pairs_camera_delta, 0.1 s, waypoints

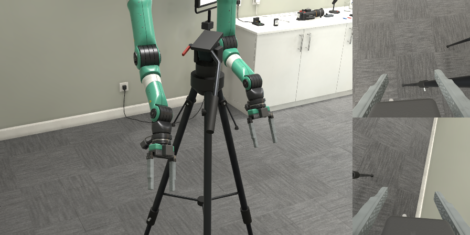R -48 227 1531, 1 97 -24, -74 -16 -65, 80. L 353 98 1856, 20 98 -2, -90 18 -40, 80. Base. Camera 1843, 1 -91 -42

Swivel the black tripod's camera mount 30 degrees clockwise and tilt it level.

R: position x=+2 y=-11 z=-24 rotation rx=-10.1 ry=-6.0 rz=-1.0 | L: position x=+0 y=+0 z=+0 | base forward=+0 left=+0 turn_left=+0.0
